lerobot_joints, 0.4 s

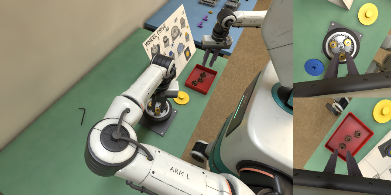R joints 78 87 -74 127 -89 93 -83, 329 -376 94, 0 0 -100, 84 54 0, 28. L joints 109 18 -105 104 -74 77 25, 396 28 111, 0 0 -100, -84 -54 0, 23. Torso joints 335. Base. Camera 229 361 730, 32 -47 -82, -83 -56 0
{"right_j1.pos": 77.5, "right_j2.pos": 87.2, "right_j3.pos": -74.5, "right_j4.pos": 126.5, "right_j5.pos": -88.7, "right_j6.pos": 93.0, "right_j7.pos": -83.2, "right_grip.pos": 22, "left_j1.pos": 108.9, "left_j2.pos": 17.6, "left_j3.pos": -105.2, "left_j4.pos": 103.9, "left_j5.pos": -74.2, "left_j6.pos": 77.0, "left_j7.pos": 24.9, "left_grip.pos": 18, "t1.pos": 334.9, "forward.pos": 0.0, "left.pos": 0.0, "turn_left.pos": 0.0}

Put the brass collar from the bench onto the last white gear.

{"right_j1.pos": 77.5, "right_j2.pos": 87.3, "right_j3.pos": -74.5, "right_j4.pos": 126.5, "right_j5.pos": -88.7, "right_j6.pos": 93.0, "right_j7.pos": -83.2, "right_grip.pos": 22, "left_j1.pos": 107.7, "left_j2.pos": 17.4, "left_j3.pos": -106.2, "left_j4.pos": 104.3, "left_j5.pos": -75.7, "left_j6.pos": 75.8, "left_j7.pos": 25.4, "left_grip.pos": 1, "t1.pos": 334.9, "forward.pos": 0.0, "left.pos": 0.0, "turn_left.pos": 0.0}
